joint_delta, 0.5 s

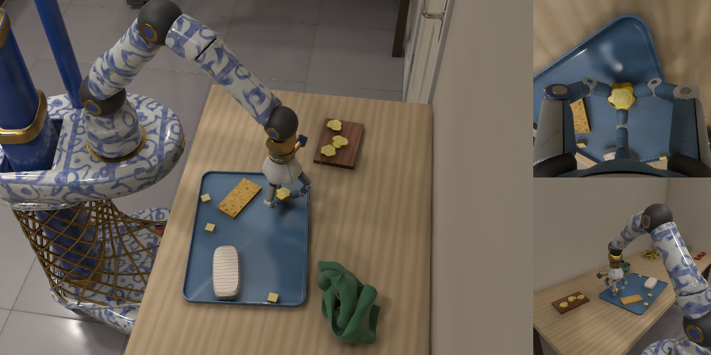R joints 22 32 -8 95 6 53 32, 493 -228 21, 1 0 -100, 44 -90 0, 35, tips 0 -25 133, 22 13 133, -22 13 133. Torso joints 468. Base. Camera 466 -1212 1274, -1 64 -77, 100 -3 -3

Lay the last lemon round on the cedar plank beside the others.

R424565526345485588539497t500502499i499499500m502499499 B500500500
